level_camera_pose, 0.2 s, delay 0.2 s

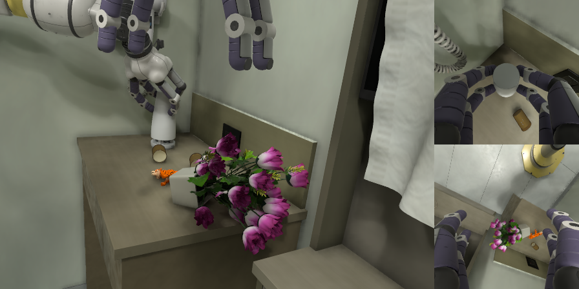R -53 4 474, 0 100 0, -83 0 56, 202, tips 29 -117 235, 29 116 235, -29 116 235, -29 -116 235. L -172 215 1164, 25 77 59, 92 0 -38, 43, tips 30 34 234, 29 -35 233, -29 -42 234, -29 39 235. Camera 384, 3 29 96, 100 -9 0
R487501368500600500417500556202t500500500i500500500m500500500r500500500 L457554541525577559592500462043t500500500i500500500m500500500r500500500

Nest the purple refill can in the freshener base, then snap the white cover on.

L457556541525577559592500461028t500472489i501539484m501547481r501454481
